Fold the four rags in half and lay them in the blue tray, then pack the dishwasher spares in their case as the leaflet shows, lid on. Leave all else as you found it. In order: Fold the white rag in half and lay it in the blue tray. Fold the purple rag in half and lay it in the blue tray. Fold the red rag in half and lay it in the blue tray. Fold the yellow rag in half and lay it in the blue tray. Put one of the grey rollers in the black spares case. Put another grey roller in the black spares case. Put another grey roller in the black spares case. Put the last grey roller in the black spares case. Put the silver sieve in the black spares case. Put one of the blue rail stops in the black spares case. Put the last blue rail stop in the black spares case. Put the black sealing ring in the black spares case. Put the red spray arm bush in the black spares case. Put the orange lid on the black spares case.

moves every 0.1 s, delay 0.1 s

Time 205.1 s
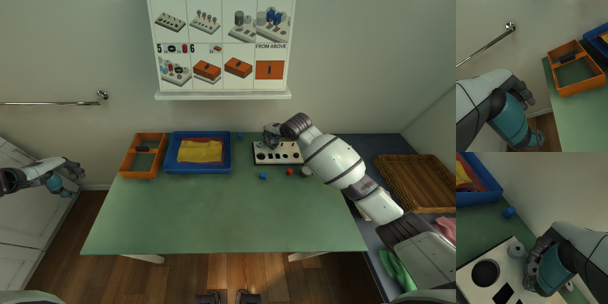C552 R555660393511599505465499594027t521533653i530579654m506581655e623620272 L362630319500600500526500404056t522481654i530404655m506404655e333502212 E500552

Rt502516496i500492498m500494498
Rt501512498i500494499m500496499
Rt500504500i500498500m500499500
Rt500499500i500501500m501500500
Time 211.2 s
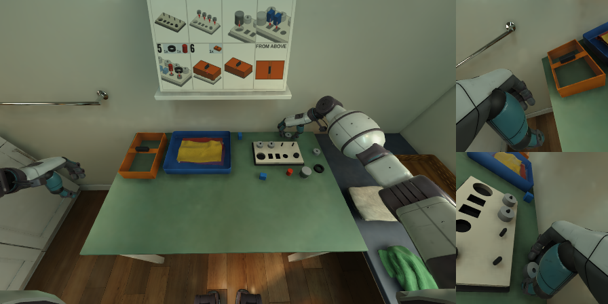C552 R585665414505599511407500537039t521528653i530588655m506586655e624603292 L362631319500600500526500404056t522481654i530404655m506404655e333502212 E500552

Rt500505500i500494500m500494500
Rt500505500i500493500m500494500
Rt500500499i500493499m500499499
R501501500i500493500
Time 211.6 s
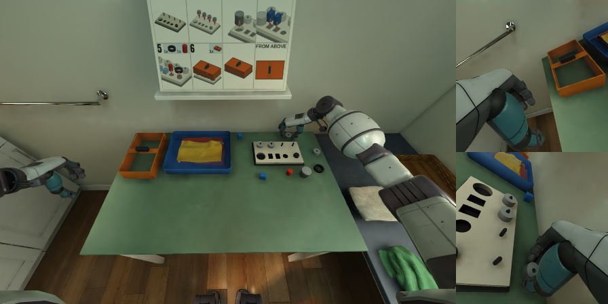C552 R585665414505599511407500537029t521531654i530580655m506581656e624603292 L362631319500600500526500404056t522481654i530404655m506404655e333502212 E500552

Rt500505499i500498499m500497499
Rt501512498i500496498m500495499
Rt501516497i499492497m500494498
Rm500494498
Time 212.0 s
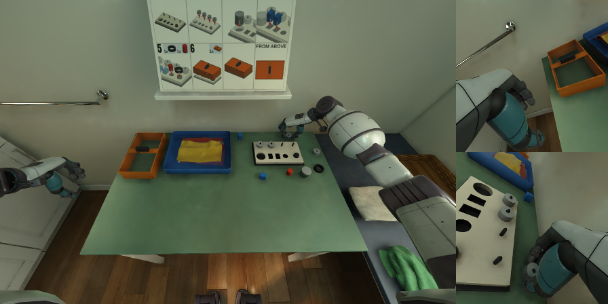C552 R585665414505599511407500537027t522532653i530579654m506580655e624603292 L362631319500600500526500404056t522481654i530404655m506404655e333502212 E500552

Rt501511498i500494499
hold
Rm501495499
Rt500512498
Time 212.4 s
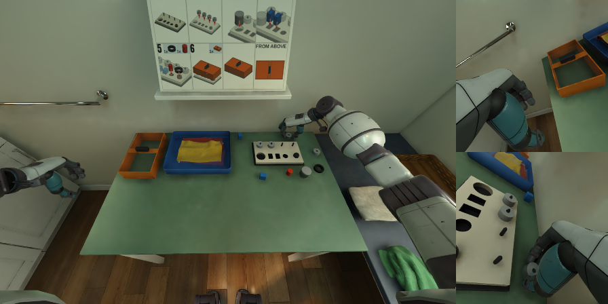C552 R585665414505599511407500537027t522532653i530578655m506580655e624603292 L362630319500600500526500404056t522481654i530404655m506404655e333502212 E500552

hold
R499499500t500514497i499493498m500494498
R499496500t501515496i499492497
R500491500t501514497
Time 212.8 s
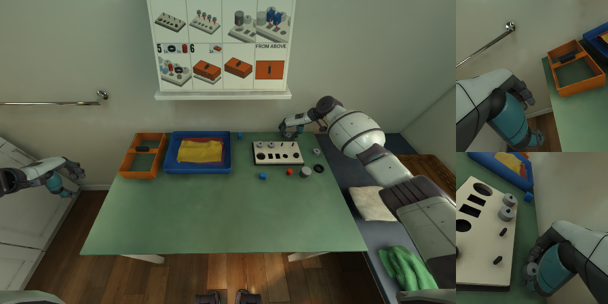C552 R585664414505599511407500537027t521532653i530578655m506580655e624603292 L362630319500600500526500404056t522481654i530404655m506404655e333502212 E500552

R500486499t501511497i500494498m500495498
R499482498500501500500
R498479497500502500500
R496478495500505500500
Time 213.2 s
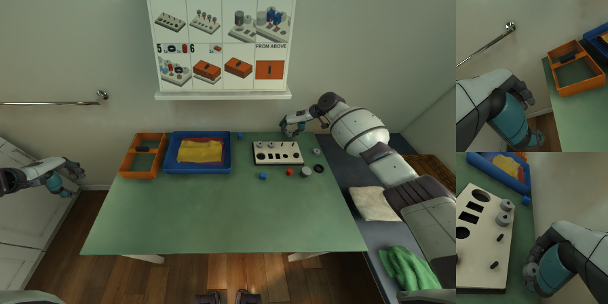C552 R584657413505599511408500538027t522532653i530578654m505580655e626601291 L362630319500600500526500404056t522481654i530404655m506404655e333502212 E500552

R494479491500508500500
R492484488500511500500
R490488486500514500500t500513497i500493498
R489493485500515501500t500514497i500492498m501494498
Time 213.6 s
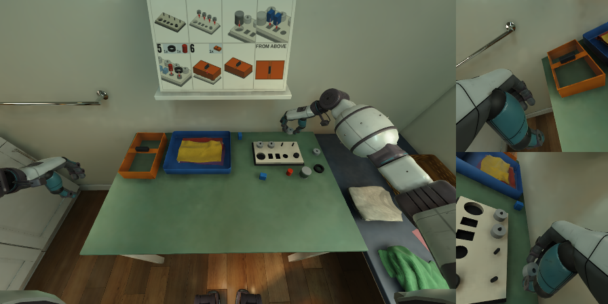C552 R581650409507599510415501552027t522532653i530578654m505580655e632601285 L362630319500600500526500404056t522481654i530404655m506404655e333502212 E500552

R488497486500515501500t501516497i499491498
R490499488500515500500
R489499488500516500500
R490500488500516500500
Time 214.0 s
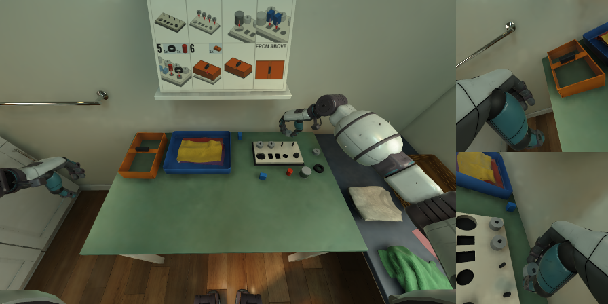C552 R577649403509599508428500570026t521532653i530578655m506580655e635603278 L362630319500600500526500404056t522481654i530404655m506404655e333502212 E500552

R490500489501515500500
R490501489500515500500
R490501489500516500500
R491502490500515500500e499507493
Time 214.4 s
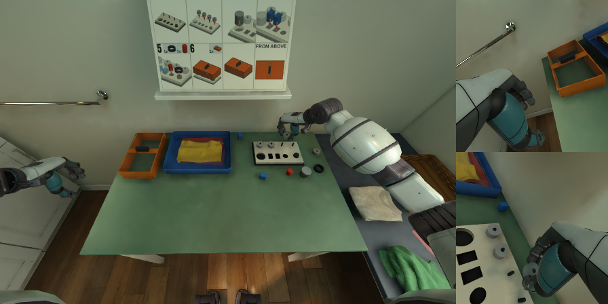C552 R573650398510599506446500584026t521532653i530578655m506580655e636606274 L362630319500600500526500404056t522481654i530404655m506404655e333502212 E500552

R492502491500513500500e499506495
R493502492500511499500
R494503494500509499500
R496503496500507500500
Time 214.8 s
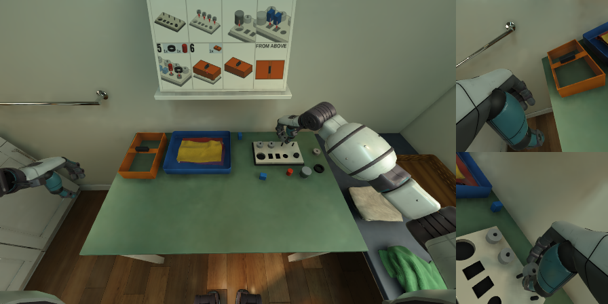C552 R570650395511599505460500592026t521532653i530578655m506580655e635609272 L362630319500600500526500404056t522481654i530404655m506404655e333502212 E500552

R497505497500505500500
R498505498t500511497i500494498m500495498
hold
hold
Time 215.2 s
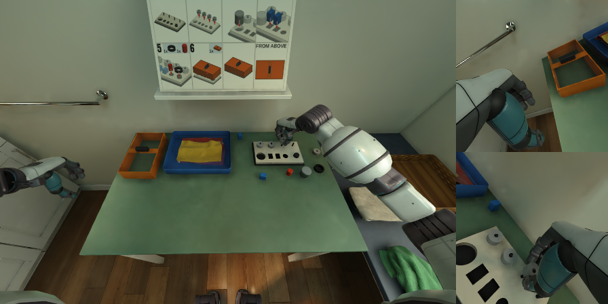C552 R569652394511599504465500594027t521532653i530578655m505580655e634610271 L362630319500600500526500404056t522481654i530404655m506404655e333502212 E500552

hold
R500500499
R500501498
R500502498
R500504499
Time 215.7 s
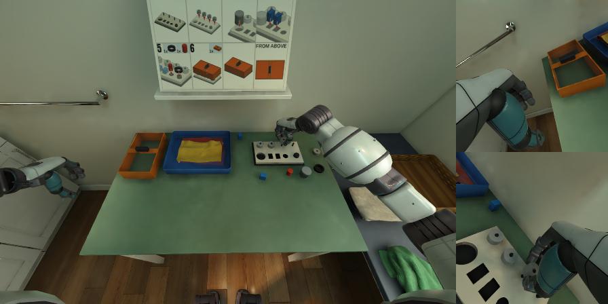C552 R569652394511599504465500593027t521532653i530578655m505580655e634610271 L362630319500600500526500404056t522481654i530404655m506404655e333502212 E500552

R500506499
R499508500
R499508500
R500508500
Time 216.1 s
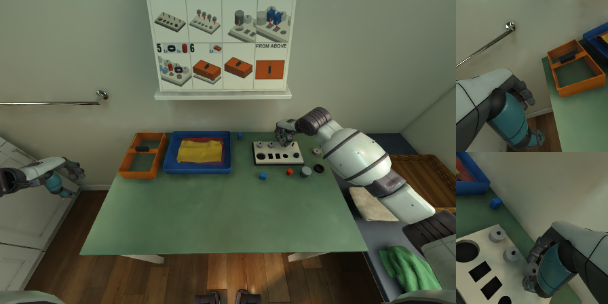C552 R569655394511599504465500593027t521532653i530578655m505580655e633611270 L362630319500600500526500404056t522481654i530404655m506404655e333502212 E500552

R500508499
R500508499
R500507500
R500506500
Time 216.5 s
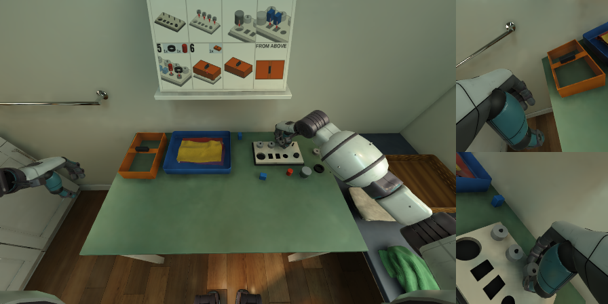C552 R569658393511599504465500593027t521532653i530578655m505580655e633612270 L362630319500600500526500404056t522481654i530404655m506404655e333502212 E500552

R500504500
R500503500
hold
R500501500500501500500
